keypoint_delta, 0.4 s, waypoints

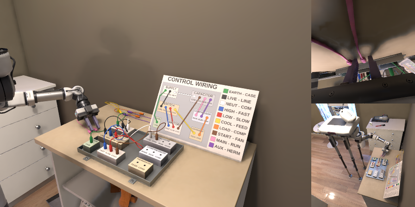R -308 545 967, 51 64 -58, 75 0 66, 26. Base. Camera 560, 0 39 92, 100 -1 0

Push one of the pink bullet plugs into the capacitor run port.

R500500500519499518481500484 B500500500
